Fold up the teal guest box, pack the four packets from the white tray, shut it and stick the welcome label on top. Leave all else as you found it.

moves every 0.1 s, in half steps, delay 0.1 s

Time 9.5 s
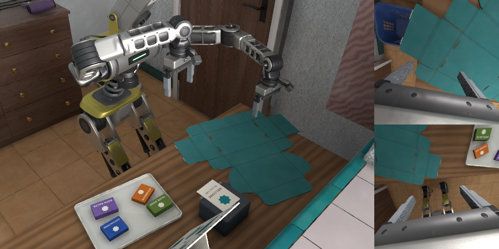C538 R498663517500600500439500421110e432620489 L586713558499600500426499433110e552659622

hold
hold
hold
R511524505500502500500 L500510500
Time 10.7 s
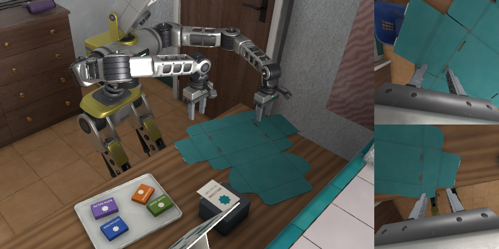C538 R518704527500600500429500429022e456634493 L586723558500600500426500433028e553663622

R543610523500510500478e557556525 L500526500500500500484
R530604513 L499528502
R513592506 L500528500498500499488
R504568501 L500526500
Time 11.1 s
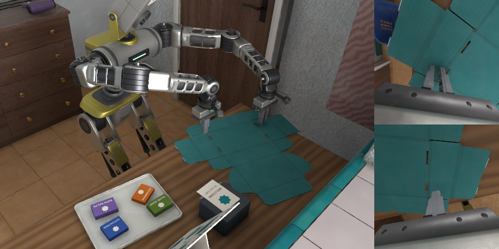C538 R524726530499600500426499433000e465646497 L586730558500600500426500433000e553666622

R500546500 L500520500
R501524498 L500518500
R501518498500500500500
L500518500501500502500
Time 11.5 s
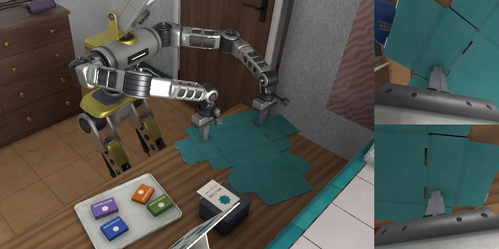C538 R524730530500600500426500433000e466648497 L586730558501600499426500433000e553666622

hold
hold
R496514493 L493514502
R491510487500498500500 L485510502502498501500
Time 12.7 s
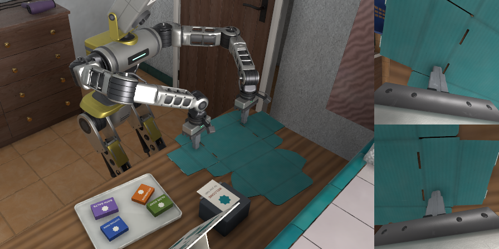C538 R514730515501600501434502425000e453646486 L564730560501600499434500425000e553665631

R474510453499492504500 L435510500501492502500
R478510460498494501500 L444510498501494502500
R484510470498496501500 L458510500501496502500
R488510478 L471510500501496502500
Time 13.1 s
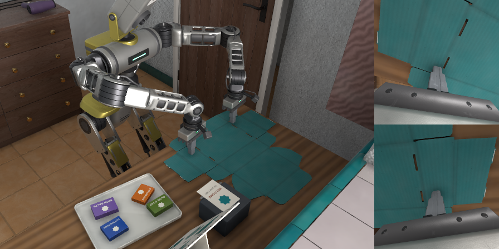C538 R510730508501600500438501422000e448647482 L553730560501600499438500422000e553665632

R492510485499498502500 L484510499
hold
L494510500
hold
R495506494 L496506501
R497488495e502500501 L498488501e500488500
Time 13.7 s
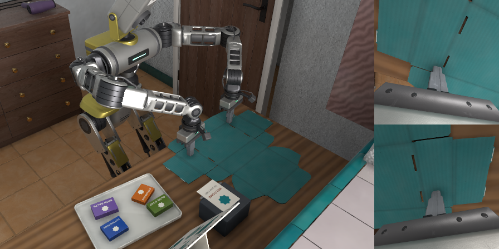C538 R510730507501600501439501421000e447647482 L552730560501600499439500421000e553665632

R496470499e495480503 L499470502e499480504
R489462503500502500500 L507462510500504500500
R472468504500506500500 L514470529500506500500
R439480503500512500500 L529480556500510500500
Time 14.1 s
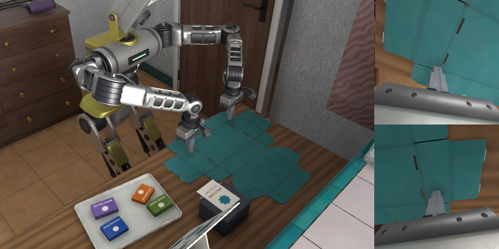C538 R508725507500600500438500422000e444643481 L552725562500600500437500422000e553662635

R413486504500514500500 L538486578500514500500
R419494506499514502500 L533494574500514500500
R441506504499512502500 L526506555500512500500
R466528501 L514528531
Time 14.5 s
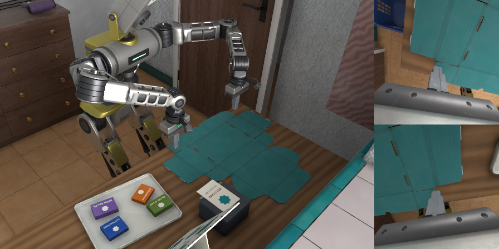C538 R492722508500600500430500428000e431640477 L559722576500600499430499428000e551662649

R487542500e505512497 L505544512
R498546501 L502546501
R500540500 L500538500
R501524498 L498524499
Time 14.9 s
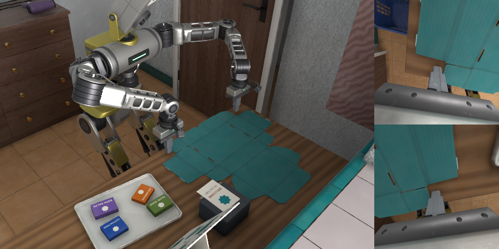C538 R489731508500600500429500429000e433643476 L561731579500600499429500429000e551665650

hold
hold
R503506503 L493506496
R508502507 L488502492
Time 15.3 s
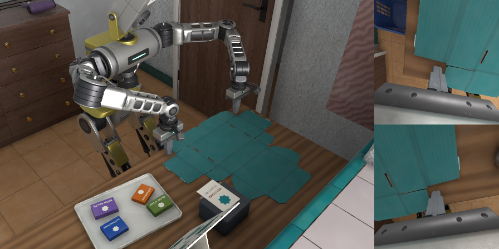C538 R489731508500600500429500429000e433643476 L561731579501600499429500429000e551665650

R513502512 L483502487
R513502512 L485500487
R507502504501496498500 L481500492499496502500
R502502494501492498500 L477500500499494502500e501494502
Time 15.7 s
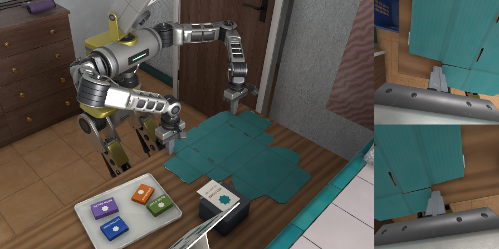C538 R490731510500600500430499429000e435643477 L558731577501600500430500428000e551665648

R498502485501490498500 L464500502499490502500e501494504
R495502480502488499500 L456500500499488502500e500498506
R497502482502488501500 L459500498498490501500e501502504
R498502487500492500500 L468500497498492501500e499502502
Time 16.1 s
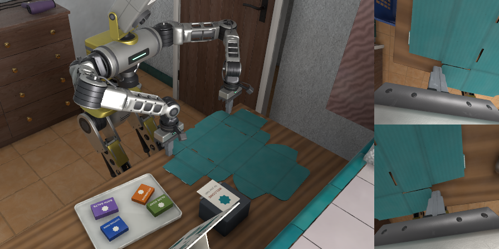C538 R489731506499600500436500423000e432643476 L551731579501600500436501423000e551665650

R502502494 L480500496e500500500
R502502499501498498500 Le498498501
hold
hold
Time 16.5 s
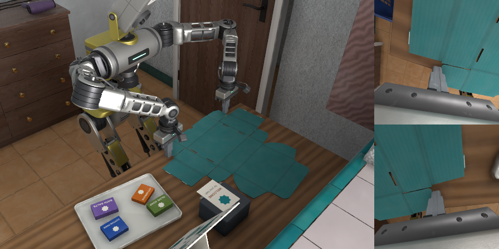C538 R489731505500600500437500422000e432644476 L549731579501600500438501422000e551664650

R503488503 L493488494
R505474506 L493474494
R507464510 L492464491
R509464511 L491464489
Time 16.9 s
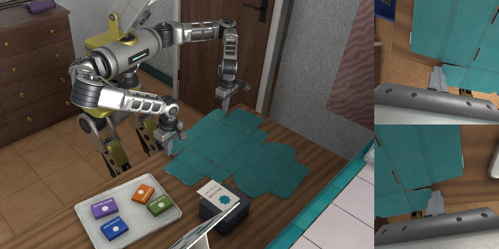C538 R489727505499600499437499422000e431642476 L548727578501600500437501422000e551663650

R513466514 L489468486
R511474512 L491474487
R501490498 L501490502
R489506482 L514506517
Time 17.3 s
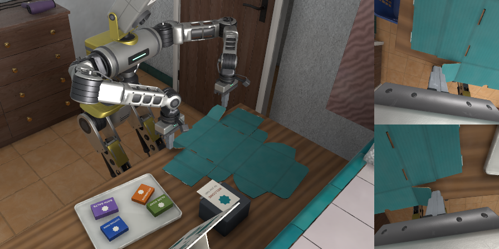C538 R490722506500600500437500422000e430640477 L547722577501600500437500422000e551661649

R483520480 L517522520
R489530488e495508496 L511530512
R499536498 L503536503
R507532506502500499500 L495532494498500501500
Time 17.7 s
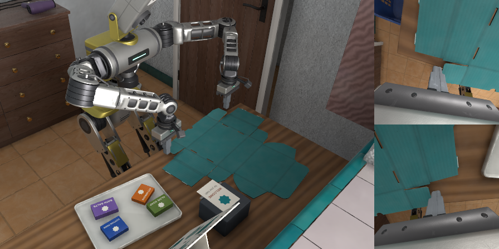C538 R488727504500600500437500422000e429642475 L550728580500600499437500422000e550664652

R509516511514500489500 L491516489486500511500
R513496514525500478500 L488498484473500521500
R515480521541500468500 L483480480461500533500
R519470526551500461500 L478470475451502540500
